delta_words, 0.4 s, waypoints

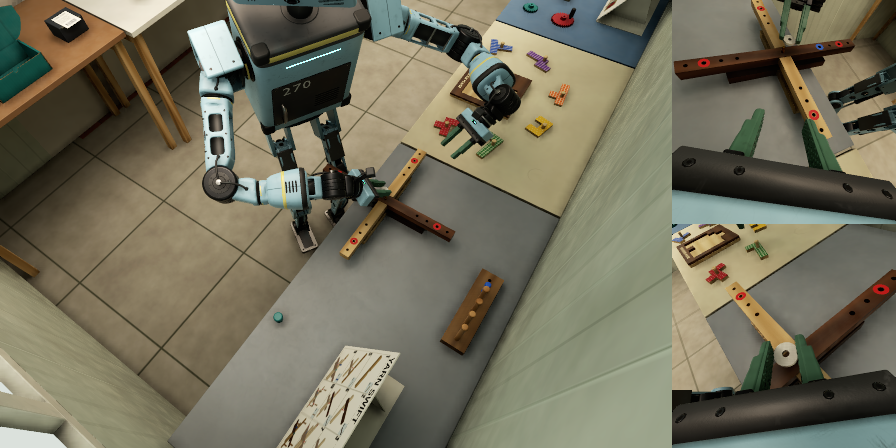R 109 1129 786, 74 57 35, 42 0 -91, 28. L 319 1075 896, -69 64 -33, -42 0 91, 48. Base. Camera 1240, -3 86 50, 100 4 0

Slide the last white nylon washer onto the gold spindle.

R right 8 down 12 near 9 tipaway 0 close 4 L right 0 tipaway 0 B500500500
